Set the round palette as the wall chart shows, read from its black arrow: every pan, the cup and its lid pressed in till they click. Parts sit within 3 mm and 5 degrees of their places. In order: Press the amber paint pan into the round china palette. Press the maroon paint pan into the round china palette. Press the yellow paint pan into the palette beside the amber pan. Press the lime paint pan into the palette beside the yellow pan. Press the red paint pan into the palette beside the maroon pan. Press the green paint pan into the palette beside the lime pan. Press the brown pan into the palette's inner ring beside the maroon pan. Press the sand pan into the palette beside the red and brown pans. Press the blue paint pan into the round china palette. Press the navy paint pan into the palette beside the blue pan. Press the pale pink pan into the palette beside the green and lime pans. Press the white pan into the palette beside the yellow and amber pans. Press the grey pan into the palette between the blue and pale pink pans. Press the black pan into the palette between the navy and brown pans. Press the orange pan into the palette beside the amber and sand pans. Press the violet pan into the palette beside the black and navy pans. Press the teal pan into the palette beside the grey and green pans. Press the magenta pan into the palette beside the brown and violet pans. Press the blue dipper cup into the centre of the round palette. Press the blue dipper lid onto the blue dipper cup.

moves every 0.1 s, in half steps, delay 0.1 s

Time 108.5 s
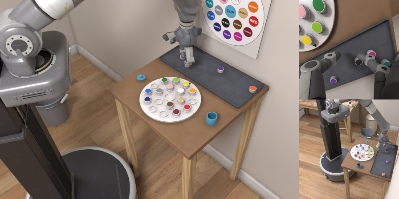C546 R525708514499600502480498598045t500465676i530625657m500533678r470625657e476570462

R533510543
R522512528
R511506513
R503500503
hold
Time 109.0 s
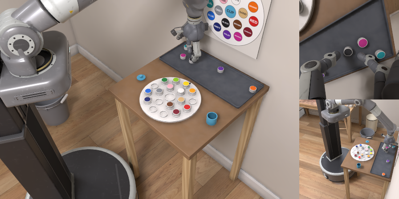C546 R533710525499600502479498598045t500465676i530625657m500533678r470625657e478580469

hold
R500520500t500504500m500496500
R500538500500502500500t500512500m500488500
R500530498
R502510499t500512500m500488500
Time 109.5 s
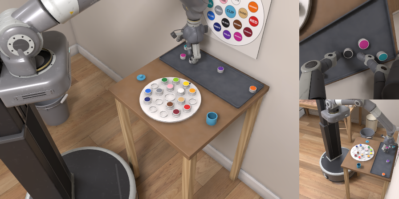C546 R533714525500600502480498598039t500468676i530625657m500530678r470625657e479582470

R500500500t500501500m500498500r500499501
Rt500503499i500498502m500494498r500496503
Rt500506497i500494505m500488495r500493506
Rt500508497i500491508m500487495r500493506
Rt500509497i500491507m500487495r500492506
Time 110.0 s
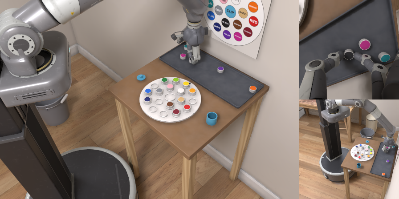C546 R533716525500600502480498598024t500475676i530623659m500522678r470622660e479583470

R500496500i500492506m500487496r500492506
R500480500i500492506r500492506
R497462495i500492505r500492505
R488466481500496500500i500492505r500492505
R477480461500492500500r500492505
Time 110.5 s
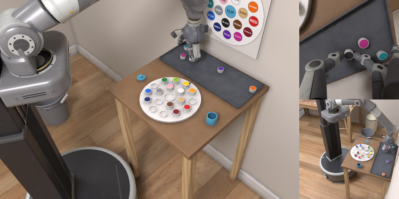C546 R533712525500600502480498598023t500475675i530611668m500521678r470611668e478580469

R465490442500490502500i500493504r500492505
R456490427500490502500i500494503r500492504
R453492422500490500500
R451494422500490500500i500496502r500497501
R451494422498490501500i500496502r500497501
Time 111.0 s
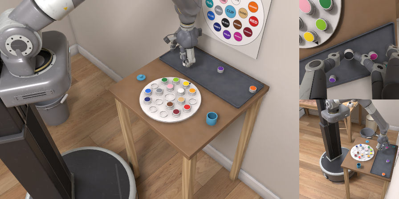C546 R523708508500600502471498596023t500475675i530600674m500521678r470598675e476567458

R453494422498488501500
R453496422500488502500
R451498422500490502500i500498501r500498501
R451498422500490502500
R453500422500490500500
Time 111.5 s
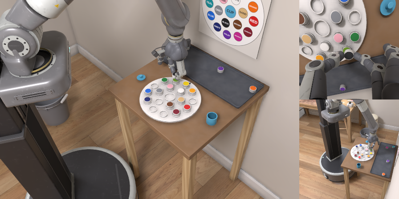C546 R510707487500600502461498592023t500475675i530597676m500521678r470595676e471555447

R453500422500490500500
R453502422498490501500
R456502427498490501500
R462504437500490502500
R470506453500492502500
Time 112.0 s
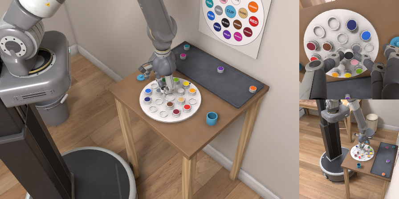C546 R497707466499600502452498588023t500475675i530596676m500521678r470594677e467548437

R481508468500494500500
R491506485500496500500
hold
hold
R500500500498500500500
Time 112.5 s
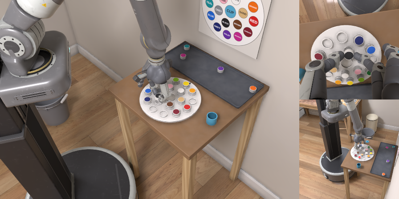C546 R492708458499600502447498585023t500475675i530596676m500521678r470594677e466547433

hold
hold
R500514500t500511496i500501499m500484494r500502499
R500526500t500518493i500503498m500473488r500504498
R502526500t500524490i500502499m500465483r500503498
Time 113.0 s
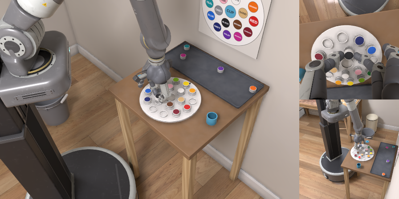C546 R492709458499600501447499585023t500475675i530596676m500521678r470594676e467548434

R500520500i500500499r500501500
R498520500i500498501m500465483r500499501
R500522500r500498501
R500520500i500498501
R498516500
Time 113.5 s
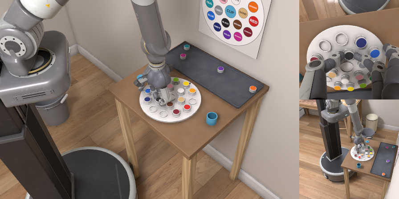C546 R492714458499600501447499585021t500477675i530596675m500521677r470596676e470552437

R498508500
R498500500
hold
hold
hold
R500500500t500512496m500481493
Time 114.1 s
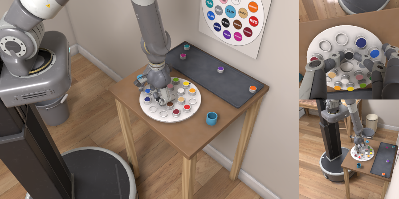C546 R492714458499600501447498585021t500477675i530594676m500521677r470595676e469551437

R500498500t500501500m500499500
Rt500499500m500501500
R500498500t500497500m500502500
R500496500t500497500m500503500
R500494500t500497500
R498478500t500497499
R502466500t500498500i500513494m500503500r500512494
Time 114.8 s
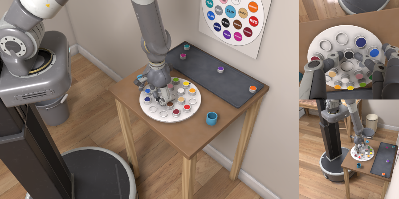C546 R493713458499600501447499585029t500473675i530594676m500525678r470595676e469550436

R522470503502500499500t500498500i500517491m500503500r500520489
R544484505502500499500i500517490r500520488
R568494509502500499500t500498501i500516489r500516489
R586498511503500497500i500514489m500501500r500512491
R592498511503500497500i500511491r500509493
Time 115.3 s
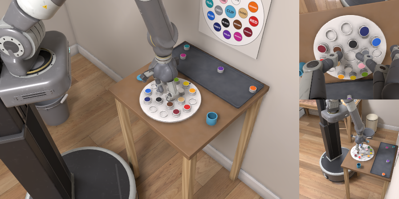C546 R501707460500600503447498585035t500470675i530613666m500528678r470615665e468549430

R592498513503500497500i500507494
R592498513501500494500r500502498
R594498513501500494500
R592500513503500495500
R592500511503500495500r500502498
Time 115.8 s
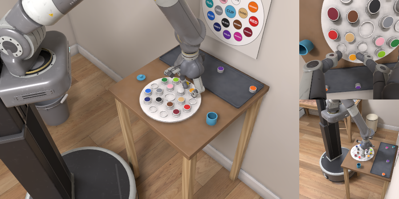C546 R527707463504600504447498585036t500469676i530624657m500529678r470623658e475559426

R592500511503500495500
R592502513503500495500
R592504513501500494500
R592502513501500494500
R592502513503500495500
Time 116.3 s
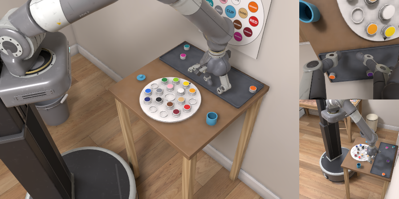C546 R553707466507600507447498585036t500469676i530624657m500529678r470622659e483572426

R592504513503500495500
R592506513501500494500
R592506513502500492500
R585506513
R576506509503500495500
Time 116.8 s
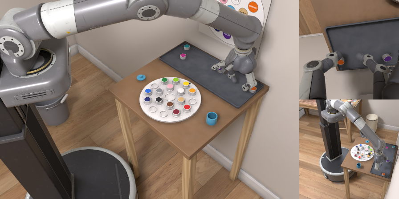C546 R578708470511599509447498585036t500469676i530624657m500529678r470622659e490592432

R556510508503500495500
R538510505501500494500
R520504503
hold
hold
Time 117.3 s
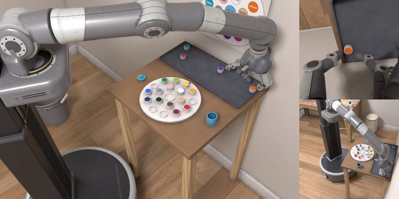C546 R591710472513598511447498585036t500469676i530624657m500529678r470622659e492610439

hold
R500510502
R497518505500502498500
R497518505
R500510502
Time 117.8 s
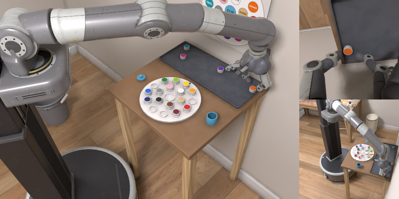C546 R591712472514598511447498585036t500469676i530624657m500529678r470622659e492610439

R496506507
R490502514
R487500517
R490500516
R490500516
